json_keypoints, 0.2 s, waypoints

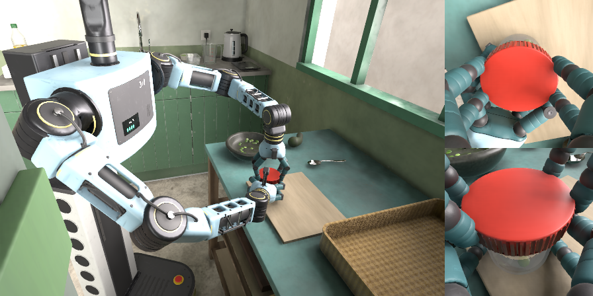R 484 187 41, 11 94 -32, 99 -12 0, 59, tips 19 -38 131, 19 38 130, -19 39 130, -19 -39 131. L 483 187 87, 0 2 -100, 97 23 1, 59, tips 20 38 130, 19 -38 131, -19 -38 131, -19 39 131. Base. Camera 493 -607 633, -19 85 -50, 97 23 2
{"right": {"points": [470.7, 74.0, 80.0, 444.6, 191.4, 41.2, 523.0, 182.3, 41.2], "thumb": [18.9, -37.6, 131.1], "index": [18.6, 37.6, 130.4], "middle": [-18.6, 39.1, 129.6], "ring": [-18.6, -39.0, 131.1]}, "left": {"points": [482.8, 184.4, 207.0, 521.7, 196.0, 87.3, 444.6, 177.5, 86.7], "thumb": [20.1, 37.5, 130.4], "index": [18.6, -37.9, 131.1], "middle": [-18.6, -38.3, 131.1], "ring": [-18.6, 38.9, 131.0]}, "base": [0.0, 0.0, 0.000]}

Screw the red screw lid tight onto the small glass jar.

{"right": {"points": [474.1, 71.8, 80.0, 451.9, 187.8, 41.4, 515.7, 182.3, 41.5], "thumb": [17.9, -5.6, 122.3], "index": [19.6, -9.5, 111.0], "middle": [-17.6, -8.8, 111.6], "ring": [-17.6, 9.7, 111.9]}, "left": {"points": [483.3, 186.5, 207.2, 511.2, 205.4, 87.6, 455.7, 172.2, 86.9], "thumb": [18.1, 2.9, 120.4], "index": [18.6, 14.2, 108.2], "middle": [-18.6, 14.3, 108.1], "ring": [-18.6, -12.9, 109.0]}, "base": [-0.1, 0.1, 0.000]}
